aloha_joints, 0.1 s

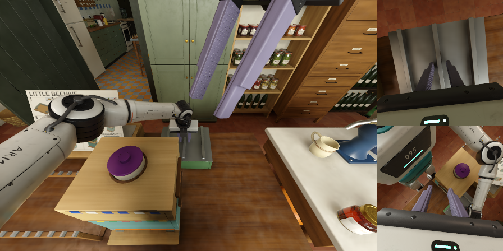R joints 123 30 -79 94 143 -96 134, 309 -31 550, -24 35 -91, 82 57 0, 46. L joints 86 2 -115 57 -92 59 58, 602 21 105, 24 -1 -97, -2 -100 0, 36. Torso joints 376. Base. Camera 152 0 649, 72 0 -69, 0 -100 0
[1.504, 0.038, -2.010, 1.001, -1.608, 1.023, 1.020, 0.29, 2.155, 0.518, -1.383, 1.639, 2.487, -1.679, 2.345, 0.36, 0.376, 0.000, 0.000, 0.000]

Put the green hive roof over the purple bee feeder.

[1.492, 0.035, -2.013, 0.992, -1.612, 1.013, 1.009, 0.28, 2.155, 0.518, -1.383, 1.640, 2.488, -1.679, 2.345, 0.36, 0.376, 0.000, 0.000, 0.000]
